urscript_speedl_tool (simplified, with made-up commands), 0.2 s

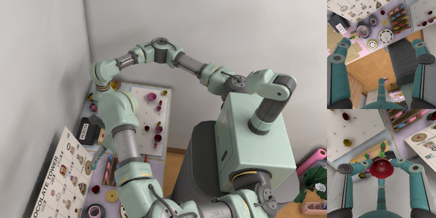R -155 1032 793, 0 100 0, -89 0 -46, 48, tips 0 -32 146, 28 16 146, -29 16 146. L -49 771 418, 0 100 0, 4 0 100, 142, tips 0 82 147, 71 -41 147, -71 -41 147. Base. Camera 1291, 9 78 62, 99 -11 0

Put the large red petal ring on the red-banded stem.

right: speedl(in_tool([-0.001, 0.000, 0.080, 0.00, 0.00, 0.00]), a=5)
right: rq_move(195)
right: set_thumb([0.000, 0.000, 0.000])
right: set_index([0.000, 0.000, 0.000])
right: set_middle([0.000, 0.000, 0.000])
left: speedl(in_tool([0.000, 0.000, 0.000, 0.00, 0.00, 0.00]), a=5)
left: rq_move(0)
left: set_thumb([0.000, 0.000, 0.000])
left: set_index([0.000, 0.000, 0.000])
left: set_middle([0.000, 0.000, 0.000])
set_base([0.000, 0.000, 0.00])
